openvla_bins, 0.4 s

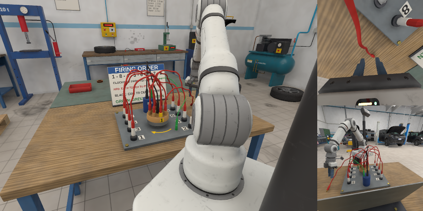R 227 -67 1066, 4 77 63, -89 -26 37, 32. Base. Camera 475, 0 -91 -40

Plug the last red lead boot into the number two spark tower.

126 138 156 133 107 99 73 128 128 128
